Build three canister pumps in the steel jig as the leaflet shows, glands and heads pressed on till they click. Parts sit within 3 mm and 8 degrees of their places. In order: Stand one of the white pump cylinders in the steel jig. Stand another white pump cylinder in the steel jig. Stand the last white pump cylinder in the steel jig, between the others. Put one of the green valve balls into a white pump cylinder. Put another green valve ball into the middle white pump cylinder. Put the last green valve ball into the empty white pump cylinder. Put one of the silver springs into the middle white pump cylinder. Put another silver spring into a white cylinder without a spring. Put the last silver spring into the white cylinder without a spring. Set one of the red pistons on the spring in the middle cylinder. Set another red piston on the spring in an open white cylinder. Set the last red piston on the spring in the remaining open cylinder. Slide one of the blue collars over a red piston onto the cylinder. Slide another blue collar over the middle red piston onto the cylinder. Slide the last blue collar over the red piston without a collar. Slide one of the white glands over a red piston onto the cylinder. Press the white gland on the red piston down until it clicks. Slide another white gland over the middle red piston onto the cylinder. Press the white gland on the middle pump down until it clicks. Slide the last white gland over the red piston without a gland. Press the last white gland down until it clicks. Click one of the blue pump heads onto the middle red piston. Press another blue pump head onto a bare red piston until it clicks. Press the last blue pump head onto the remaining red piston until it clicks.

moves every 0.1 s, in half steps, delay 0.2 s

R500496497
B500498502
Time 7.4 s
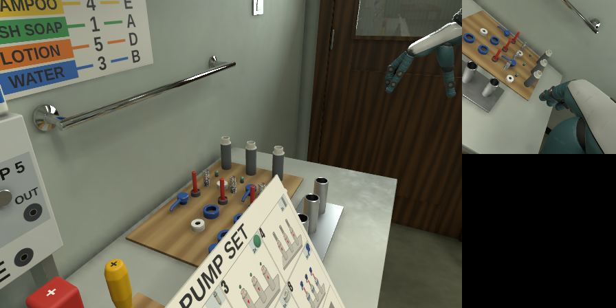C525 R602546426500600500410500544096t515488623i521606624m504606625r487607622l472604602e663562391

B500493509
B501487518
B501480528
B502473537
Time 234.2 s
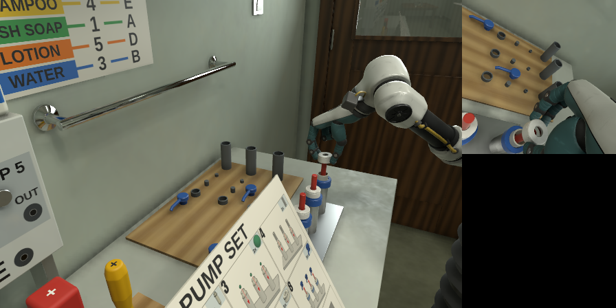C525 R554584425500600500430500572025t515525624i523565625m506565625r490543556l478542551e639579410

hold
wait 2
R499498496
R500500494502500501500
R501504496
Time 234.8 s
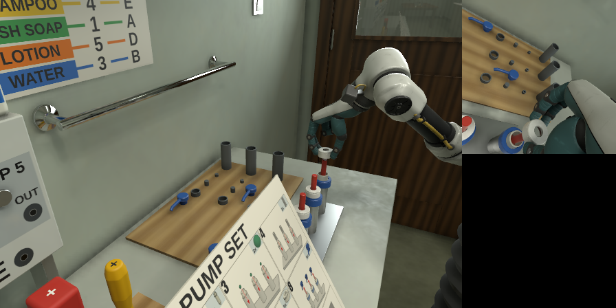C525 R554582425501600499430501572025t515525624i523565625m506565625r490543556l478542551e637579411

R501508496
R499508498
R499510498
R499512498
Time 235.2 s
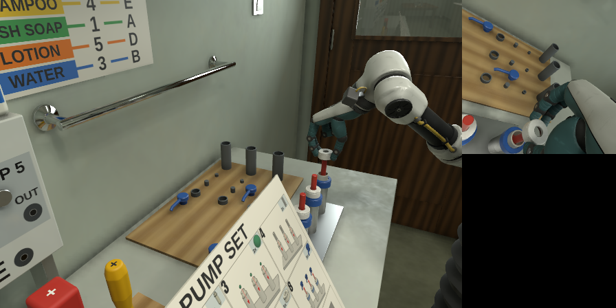C525 R554583425500600500430500572025t515525624i523565625m506565625r490543556l478542551e638579409

R501518498
R499528498
R499536498
R499536498
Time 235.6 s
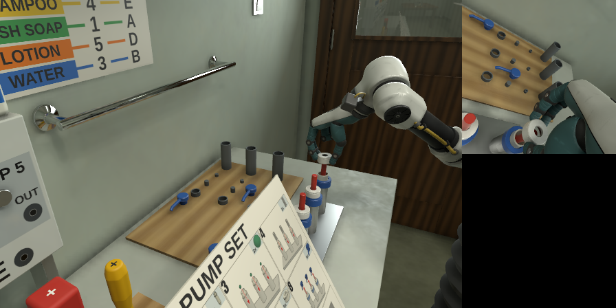C525 R554586425500600500430500572025t515525624i523565625m506565625r490543556l478542551e640579408

R499532498
R499524498
R499516498
hold
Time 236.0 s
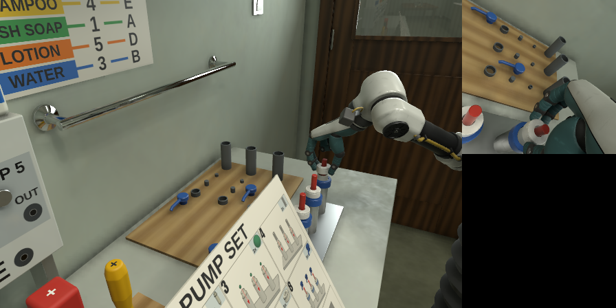C525 R554593425500600500430500572025t515525624i523565625m506565625r490543556l478542551e644579408

Rt503525492i499489497m500487494
hold
hold
Rt501513497i499494499m500494498
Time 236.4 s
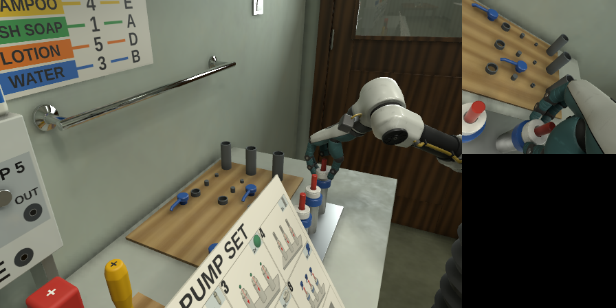C525 R554595425500600500430500572025t515525624i523565625m506565625r490543556l478542551e645579408

Rt499500500i499500500m500500501
Rt499498500i499502500m500502500
Rt500496500i500504500m500504500
Rt500494500i500508500m500509500r500499502l500499501
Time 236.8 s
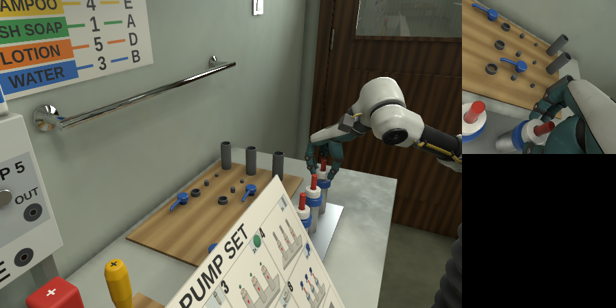C525 R554595425500600500430500572027t515524624i524565625m506565625r490543556l478542551e645579408

Ri500508500m500509500r500500504l501497503
Rt500498500m500506500r500499504l500498505
Ri500502500r500498507
R501498498l500500502
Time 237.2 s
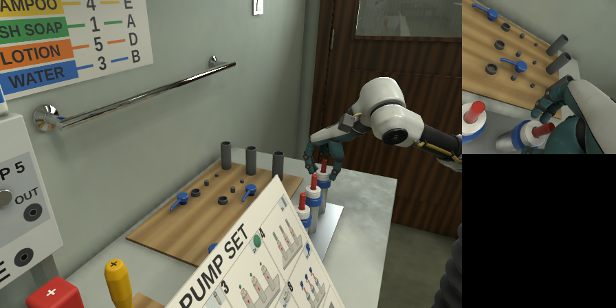C525 R554595425500600500430500572040t515518625i524572625m506573625r490542558l478540552e645579408

Rt500501500r500499504l501500502
Rr500500502
R502496499l500500502
Rr500500501l500500502
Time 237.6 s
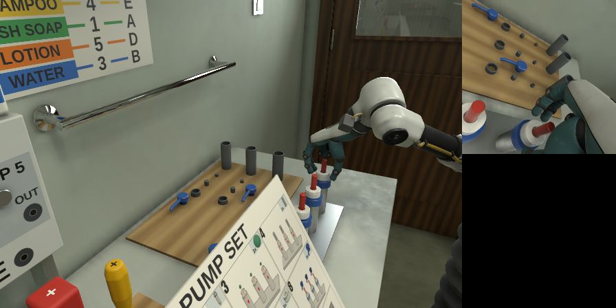C525 R554595425500600500430500572042t515518624i524575625m506575625r490540565l479539556e645579408

hold
Rl500500502
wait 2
Rt500505500i500495500m500495500
hold
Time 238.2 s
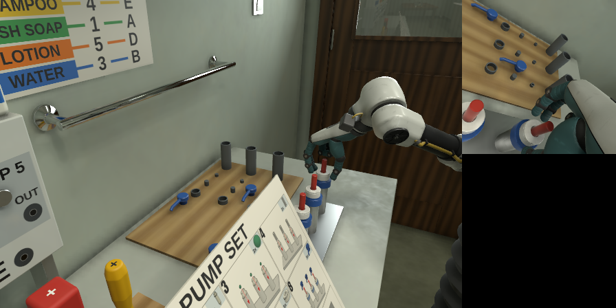C525 R554595425500600500430500572041t515519624i524575625m506575625r490540566l478539560e645579408

Rt500505500
Rt500505500i500495500m500495500
hold
Rt500501500i500495500m500495500
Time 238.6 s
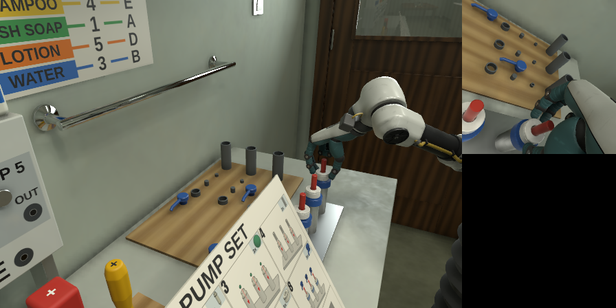C525 R554595425500600500430500572032t515523625i524570625m506570625r490540566l478539560e645579408

Rt500499500i500501500m500495500
Rt500503500i500499500m501500500
Rt501515496i499494498m500497498r500500499l501500499
Rt502525493i499489497m500493496r500500497l501500497
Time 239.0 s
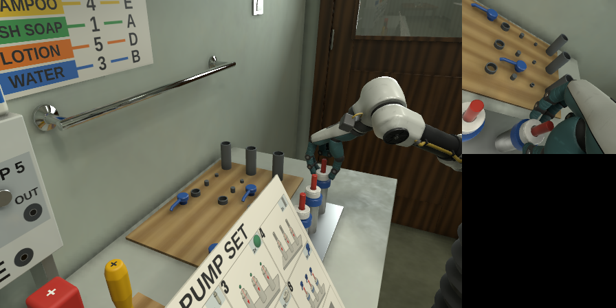C525 R554595425500600500430500572029t515523625i524568626m506566626r490540566l478539560e645579408

Rt502520494i499490497m499492497
Rt502521494i498488497m499490497r500500497
Rt502520494r500500497l501500498
Rl501501498
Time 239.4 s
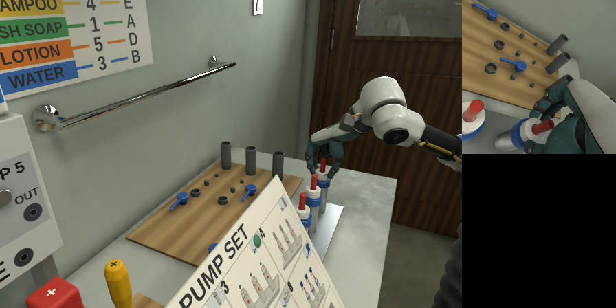C525 R554595425500600500430500572025t515527624i524567625m506567625r490540563l479539557e645579408

Rr500500497l501501498
R499498498r500500497l500500498
R499500498498500501500
R499504498r500501497l500500498
R499506498
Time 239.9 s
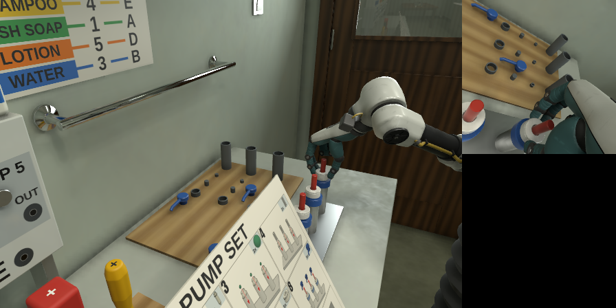C525 R554595425500600500430500572025t515527624i524567625m505566625r490540560l479540554e645579408

R499510498t502522493m500491496l500501498
R499514498t503525492i498487496m500489496r499501499
R499518498t503528490i498486495m500488495l500501499
R499522498t503529489i498485495r499501499l500501499
